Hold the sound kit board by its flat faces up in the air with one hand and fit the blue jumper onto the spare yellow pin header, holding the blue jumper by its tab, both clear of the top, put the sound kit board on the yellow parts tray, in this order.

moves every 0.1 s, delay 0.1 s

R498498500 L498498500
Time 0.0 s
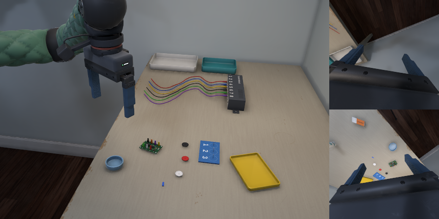C532 R471584391500600500428500569110e410581486 L419574585500600500428500569110e294539594

R500502503500503500500e495498506
R503508508500509500460e489489515
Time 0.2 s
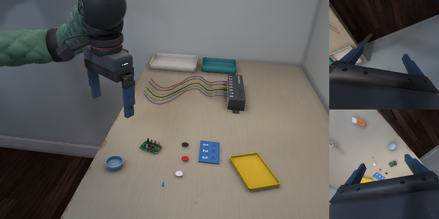C532 R471585392500600500429500570110e410580487 L419574585500600500428500569110e294539594

R506515515500515500460e484481521
R509521521500521500463e480476525 L498499500
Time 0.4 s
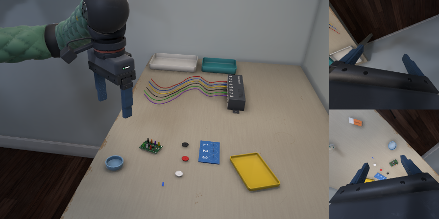C532 R473589395500600500437499578070e407575491 L419574585500600500428500569110e294539594

R512527527500524499500e478471525
R514531529499526499500e478473523
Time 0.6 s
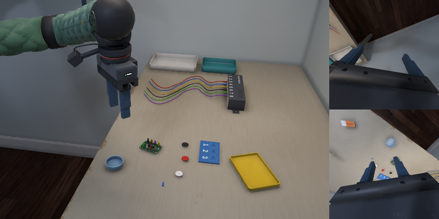C532 R476595401500600501452499588052e402568497 L419574585500600500428500569110e294539594

R514531530499526500500e482492517
R514533531500526500500e486513512
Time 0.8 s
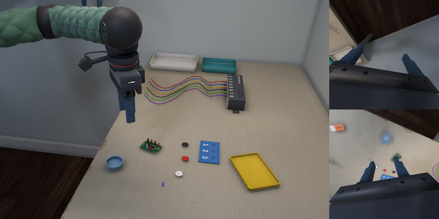C532 R479602407500600500470500596052e398565500 L419574585500600500428500569110e294538594

R515534530500527499500 L499498499
R514535530500527499500
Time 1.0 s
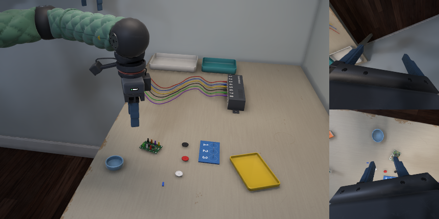C532 R482610414500600500490500600052e395569503 L419574585500600500428500569110e294539594

R512535526500526500500
R509538522500526500500
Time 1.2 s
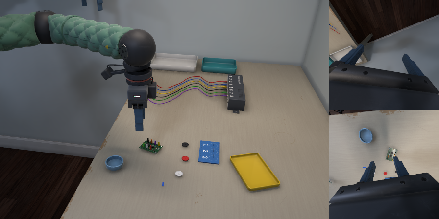C532 R485618420499600500510500600052e393573504 L419574585500600500428500569110e294539594

R508536518500525499500
R505530512500522499500e496515501
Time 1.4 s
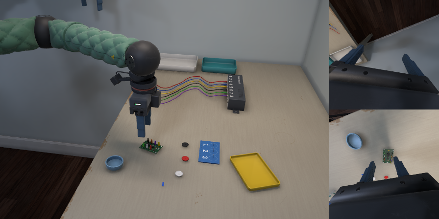C532 R487627424500600500529500596052e391577505 L419574585500600500428500569110e294539594

R503519506500517499500
R500511504501512499500 L498499500
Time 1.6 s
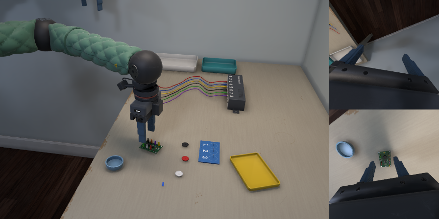C532 R488632426500600500541500591052e391578505 L419574585500600500428500569110e294539594

R499504502500508500500
R499500500500503500500
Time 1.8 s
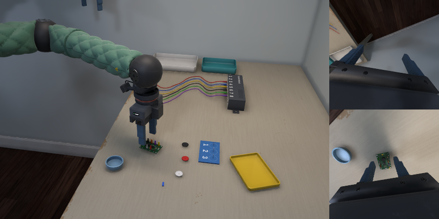C532 R488634426500600500547500588052e390579505 L419574585500600500428500569110e294539594

hold
hold
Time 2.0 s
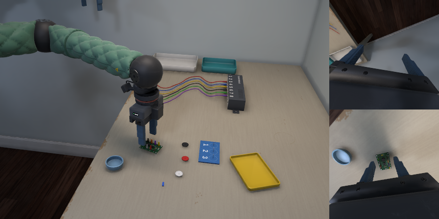C532 R488634426500600500548500588052e391579505 L419574585500600500428500569110e294539594

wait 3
R498497500
R498496499
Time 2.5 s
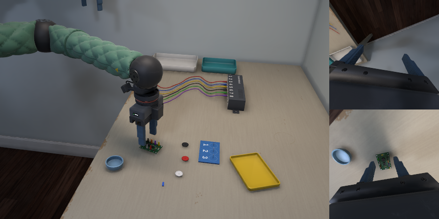C532 R488634426500600500547500588052e391579505 L419574585500600500428500569110e294539594

R498496499
hold
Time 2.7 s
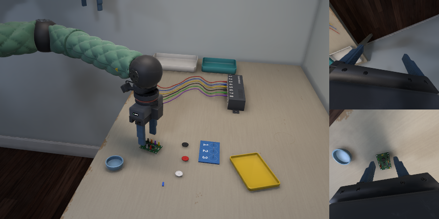C532 R488633426500600500547500588052e391579505 L419574585500600500428500569110e294539594

hold
R498503499
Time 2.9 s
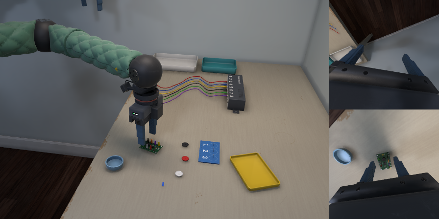C532 R488633426500600500547500588052e391579505 L419574585500600500428500569110e294539594

R498508498
R499511498
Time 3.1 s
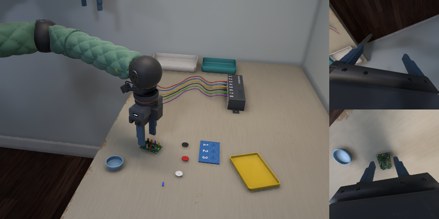C532 R488635426500600500547500588052e391580505 L419574585500600500428500569110e294539594

R499511499
R498510500
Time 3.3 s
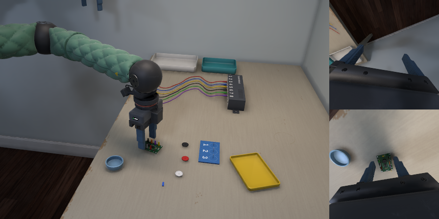C532 R488638425500600500547500588052e391582505 L419574585500600500428500569110e294539594

R499506500
R499502500
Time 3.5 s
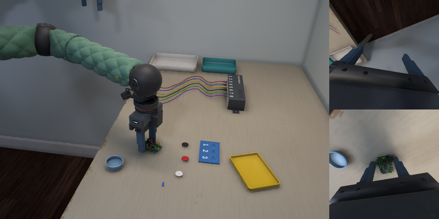C532 R488640425500600500547500588052e390583505 L419574585500600500428500569110e294539594

hold
R499498500500500500460
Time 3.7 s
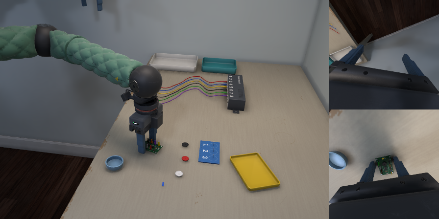C532 R488640426500600500547500588052e390583505 L419574585500600500428500569110e294539594

R499498500500500500460
R499498500500500500460
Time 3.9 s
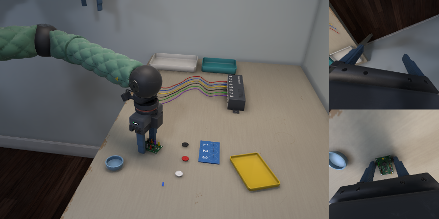C532 R488640426500600500547500588039e390583505 L419574585500600500428500569110e294539594

R499498500500500500461
hold
hold
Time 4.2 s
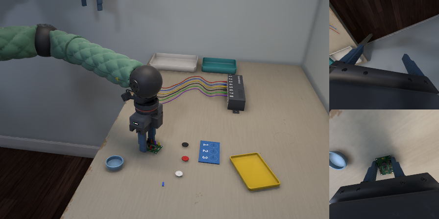C532 R488640426500600500547500588039e390583505 L419574585500600500428500569110e294539594

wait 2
R498491499 L505502492497499496500
R498483499 L512506483493497492460
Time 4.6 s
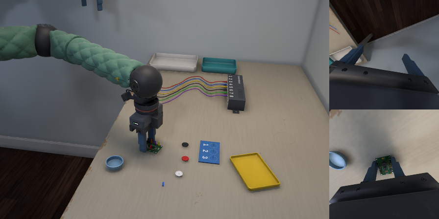C532 R488640425500600500547500588039e390583505 L420574584502600499427502569110e294540595

R498476500500496501500 L519511474488495489460
R498473501499491503500e504488499 L525513467485494487460
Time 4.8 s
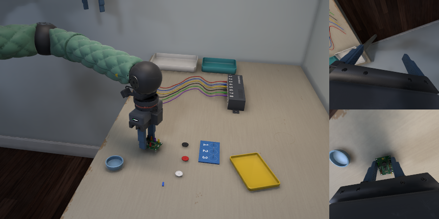C532 R488635425499600500545500589039e391580505 L425577578510599491425514565110e294544595

R499469503499486505500e505487498 L530517461484494485500
R501465507500482506500 L533517457482494484460
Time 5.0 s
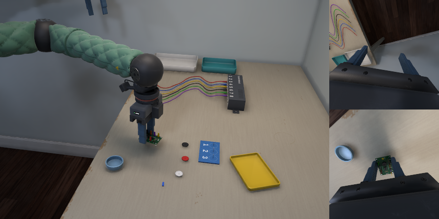C532 R488629426496600499536503593039e392577505 L432581570521596480425529559070e296551595

R503469514500480507500 L534517457482494484460
R505473521500480507500 L534517457481494485460
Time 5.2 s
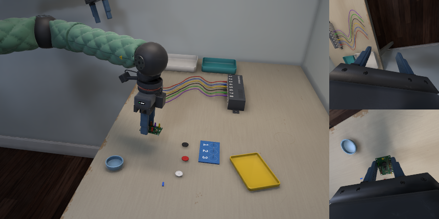C532 R489622429491600498522504598039e393574504 L439585561532589469426545551060e298560594

R507479527501480507500 L533516457481494485460
R509484530502479508500e505489497 L533516457480494485476
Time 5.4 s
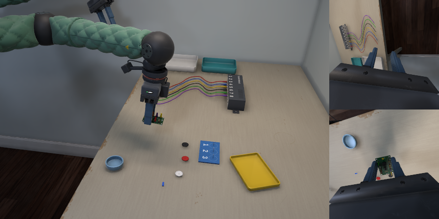C532 R490618434486599496506504600039e393571505 L447589552543580459430559541024e300569592

R509486530502479508500e506476497 L533516457480495485500
R510486531503479507500e506472497 L533515457480495486500
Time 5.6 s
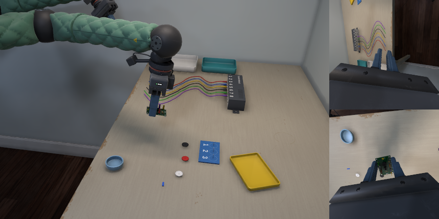C532 R493615441480598495490503599039e393566505 L454592543552569450435571529014e302579589

R510486532504479507500e505477496 L533514456479496486500
R509487531504480508500e507476493 L532512457479496486500
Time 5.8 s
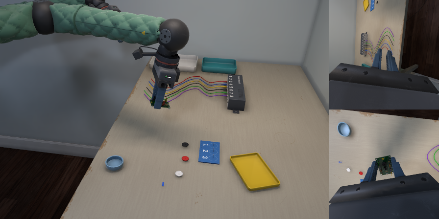C532 R495613448475597494474499597039e394560504 L462596534560555442442580515014e306591584

R509487531504480508500e511477490 L531510457481497488500
R509487531505480508500e512480488 L531511456484498490500
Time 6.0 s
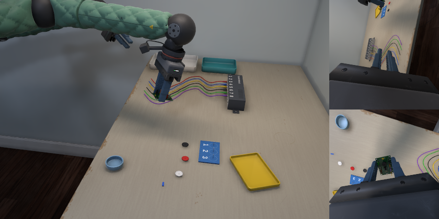C532 R497611455470595493460494591039e395553503 L469599524566540436449586502014e310601577

R510487530506481508500e514478485 L531505456488498492500
R509486529506481508500e515477483 L529504455492498494500
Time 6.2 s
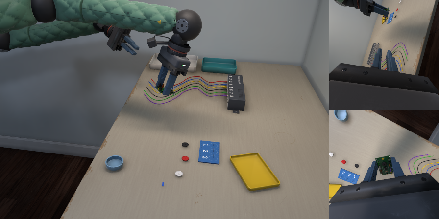C532 R500608462465593492448488584039e397547501 L476600515569530434454589493014e315607568

R506489525506483507500e517482482 L526502457496499497500
R505490520505485506500e516490483 L524499459
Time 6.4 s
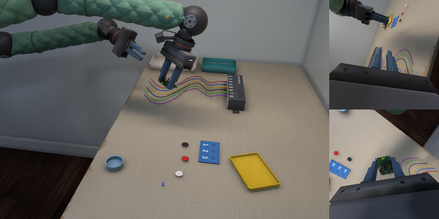C532 R501606467461592491438481576039e398542498 L483601506570526433456589490014e321609561

R503492513504489505500 L523498461
R501495508503493503500 L523499461
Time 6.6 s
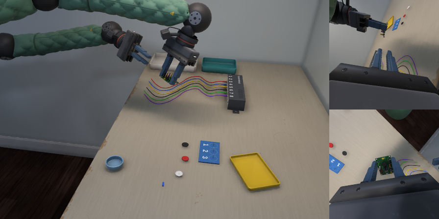C532 R502605470458590490432477569039e400540496 L488601498570526433457589490014e326607555

R499497503502497501500 L524499463
L523500466
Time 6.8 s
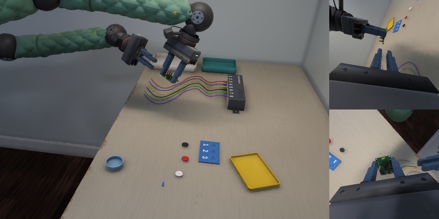C532 R503605471457590490430475567039e400540496 L494602490570526433457589490014e331606547

R498498500500500500500 L519502474
L514503482
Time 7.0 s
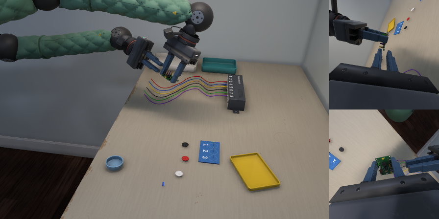C532 R503605471457590490430474567039e400540496 L499603483570526433457590490014e336604540

L508501490
L503499495
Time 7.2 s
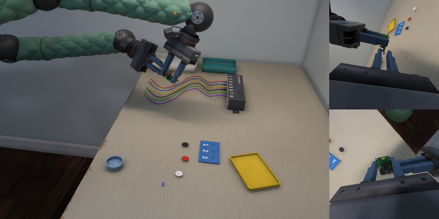C532 R503605471457590490430474567039e400540496 L501604481570526433457590490014e338603537

hold
hold
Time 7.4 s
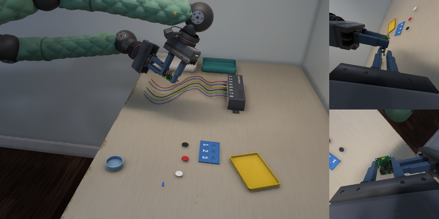C532 R503605471457590490430475567039e400540496 L502604481570526433457590490014e338603536

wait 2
L498498500
hold
L498497500
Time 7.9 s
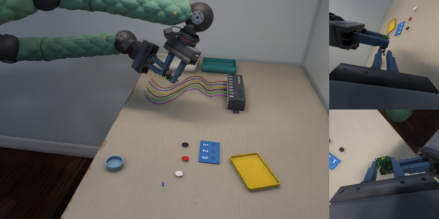C532 R503605471457590490430475567039e400540496 L502604481570526433457590490014e338603536

hold
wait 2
L500499498500500499500
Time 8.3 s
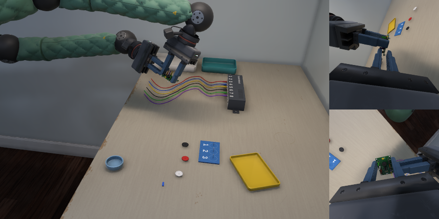C532 R503605471457590490430475567039e400540496 L502604481570526433457590490014e338603536

L501500496500500498500
R499498499 L502500495
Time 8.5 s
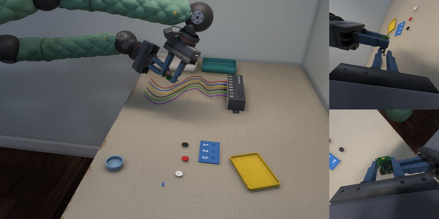C532 R503605471457590490430475567039e400540496 L502604480570525433458590490014e339604535

L502499496
L501497497
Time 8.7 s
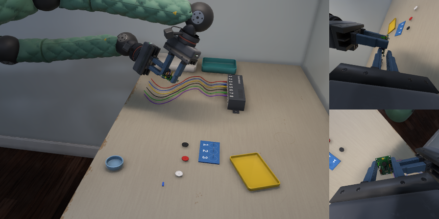C532 R503605471457590490430474567039e400540496 L503605479570525433458590490014e339603533

L499497498
hold
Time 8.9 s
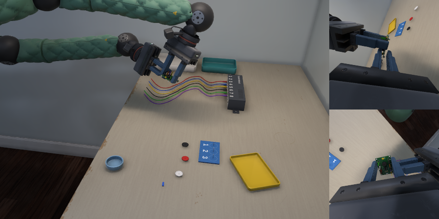C532 R503605471457590490430474567039e400540496 L504605478570525433458590490014e340603533

L498498500
L498498501500500500486
hold
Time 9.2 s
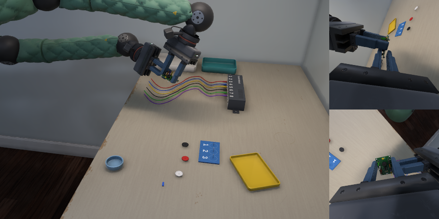C532 R503605471457590490430475567039e400540496 L504605478570525433458590490014e340603533

hold
hold
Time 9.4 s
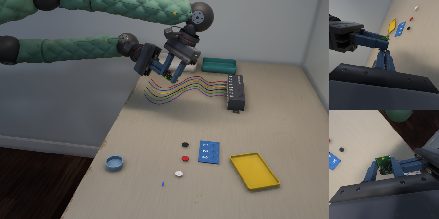C532 R503605471457590490431474567039e400540496 L504605478570525433458590490001e340603533

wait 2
R498498500500499500512
L498497500
R498498500500500500500
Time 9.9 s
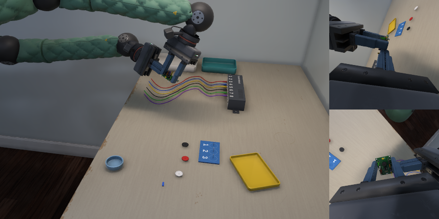C532 R503605471457590490430474567039e400540496 L504605478570525433458590490000e339603533

hold
hold
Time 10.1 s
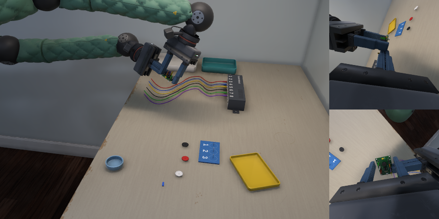C532 R503605471457590490430474567051e400540496 L504605478570525433458590490000e340603533

hold
R500495500
R502490501
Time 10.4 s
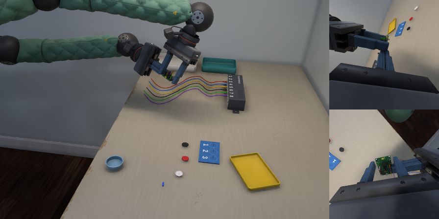C532 R503605471457590490430474567051e400540496 L504605478570525433458590490000e340603533

R504484499e514499486
R507480496e517489480
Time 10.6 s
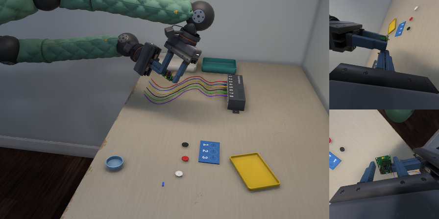C532 R504602471457590490430474567051e401538495 L504605478570525433458590490000e340603533

R505482485501499499500e516487480
R501489468502497498500e513493484
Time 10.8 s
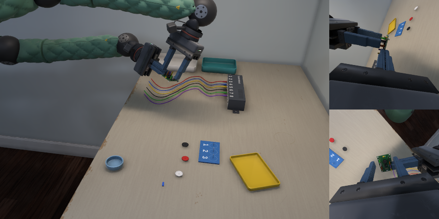C532 R506598470457590490430474567051e403533492 L504605478570525433458590490000e340603533

R497498456503494496500e509499490
R496505451505492495500e508501491
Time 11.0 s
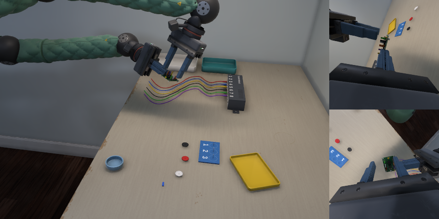C532 R506597461459591490428474564051e403530491 L504605478570525433458590490000e340603533

R494510450505490494463e508502492 L498497501498500501500
R494514449505489493500 L498497500496499504500
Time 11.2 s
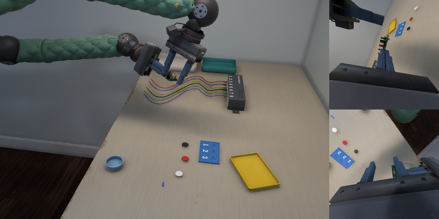C532 R505599451463593492423475558051e403528490 L504605478570525433458590489000e340603533

R494515449505489492500 L498497500493497507500
R495516451505489493500 L498497500491496509500
